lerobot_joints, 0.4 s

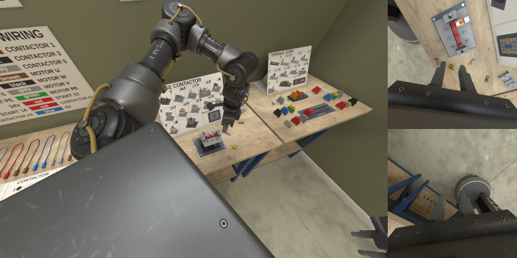R joints 109 37 -124 119 -64 4 -138, 460 -270 152, 0 0 -100, -81 -59 0, 30. L joints 109 38 -118 120 -69 5 115, 460 270 173, 0 0 -100, 81 59 0, 30. Torso joints 823. Base. Head 51 51. Camera 98 58 653, 39 48 -78, 78 -63 0
{"right_j1.pos": 109.3, "right_j2.pos": 36.8, "right_j3.pos": -123.5, "right_j4.pos": 118.7, "right_j5.pos": -63.7, "right_j6.pos": 3.7, "right_j7.pos": -138.1, "right_grip.pos": 27, "left_j1.pos": 109.0, "left_j2.pos": 38.4, "left_j3.pos": -117.5, "left_j4.pos": 119.5, "left_j5.pos": -69.5, "left_j6.pos": 5.3, "left_j7.pos": 114.7, "left_grip.pos": 27, "t1.pos": 823.2, "forward.pos": 0.0, "left.pos": 0.0, "turn_left.pos": 0.0, "pan.pos": 51.0, "tilt.pos": 51.4}

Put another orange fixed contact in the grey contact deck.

{"right_j1.pos": 109.3, "right_j2.pos": 36.7, "right_j3.pos": -123.5, "right_j4.pos": 118.6, "right_j5.pos": -63.7, "right_j6.pos": 3.7, "right_j7.pos": -138.1, "right_grip.pos": 27, "left_j1.pos": 108.1, "left_j2.pos": 38.1, "left_j3.pos": -118.4, "left_j4.pos": 115.5, "left_j5.pos": -68.7, "left_j6.pos": 5.6, "left_j7.pos": 95.1, "left_grip.pos": 22, "t1.pos": 823.1, "forward.pos": 0.0, "left.pos": 0.0, "turn_left.pos": 0.0, "pan.pos": 51.0, "tilt.pos": 51.4}
